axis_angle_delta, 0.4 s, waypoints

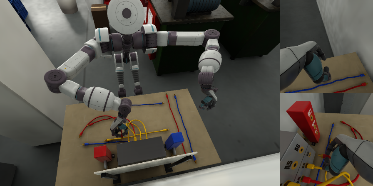R 773 -145 83, 50 27 -82, -10 -93 -37, 2, tips 25 41 133, 28 71 135, 9 56 78. L 732 474 200, 49 -36 -80, 0 -91 41, 16, tips 24 -32 134, 25 -84 135, 9 -55 93. Base. Camera 1073 -98 1069, -54 13 -83, 19 98 3

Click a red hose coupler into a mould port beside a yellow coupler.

right position: 3.2 0.1 -1.6; rotation: 0.02 -1.00 -0.01 0.2; gripper: 0.0; thumb: 0.3 1.9 -0.9; index: 0.3 -1.8 -1.1; middle: 0.0 0.0 0.0
left position: 0.0 0.0 0.0; gripper: 1.7; thumb: 0.0 0.1 0.0; index: 0.0 0.0 0.0; middle: 0.0 0.0 0.0
base: 0.0 0.0 0.0
